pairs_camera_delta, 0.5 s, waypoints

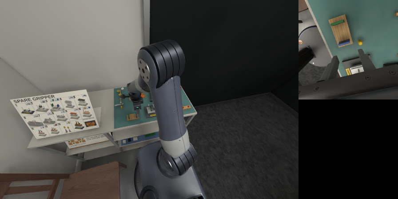R -87 71 745, 0 62 79, -22 -77 60, 50. Base. Head -13 52. Camera 732, 1 -62 -79

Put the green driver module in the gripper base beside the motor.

position x=-73 y=+36 z=+9 rotation rx=-0.3 ry=-0.2 rz=+0.2 | base forward=+0 left=+0 turn_left=+0.0 | head pan=+0.2 tilt=+0.0
